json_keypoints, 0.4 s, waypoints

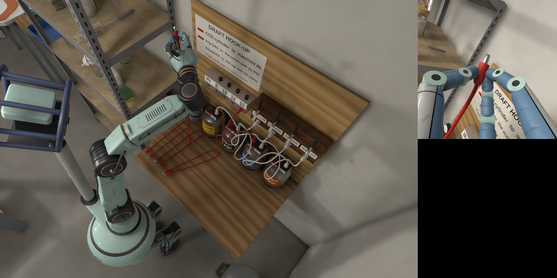R 499 87 815, 58 81 9, 81 -59 4, 6, tips 0 -23 145, 6 1 148, -3 2 147. Base. Camera 4 -505 1444, 36 33 -87, 68 -74 0
{"arm": {"points": [429.5, -10.3, 804.3, 488.9, 94.2, 814.6, 509.7, 79.1, 815.6], "thumb": [0.0, -22.9, 145.0], "index": [6.0, 0.6, 148.2], "middle": [-3.1, 2.0, 146.9]}, "base": [0.0, 0.0, 0.000]}

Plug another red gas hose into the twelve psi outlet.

{"arm": {"points": [428.3, -9.2, 811.6, 475.2, 104.8, 822.4, 523.9, 68.5, 823.0], "thumb": [0.0, 6.5, 128.3], "index": [-34.9, -20.4, 105.2], "middle": [33.6, -19.2, 106.1]}, "base": [0.2, 0.1, 0.000]}
